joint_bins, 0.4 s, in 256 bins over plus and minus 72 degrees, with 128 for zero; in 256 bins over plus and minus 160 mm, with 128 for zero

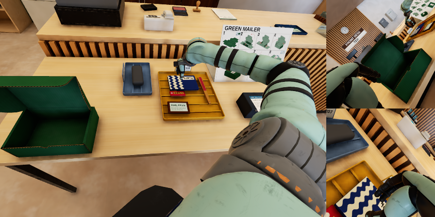R joints 21 84 -22 95 76 -69 71, 486 -526 885, -6 2 -100, 87 -49 -7, 28, tips 13 18 105, 18 58 106, 4 59 105. L joints 3 80 3 116 132 -50 -33, 431 301 983, 23 -32 -92, -53 75 -40, 81, tips 13 10 103, 17 -89 104, 3 -89 105. Torso joints 238. Base. Head -41 46. Camera 120 -52 1356, 42 -45 -79, -64 -76 9

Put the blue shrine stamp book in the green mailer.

122 123 128 120 114 141 127 255 128 111 127 128 146 127 128 146 127 128 128 128 128 128 128 128 255 128 128 128 128 128 128 128 128 128 128 128 128 128 128 128
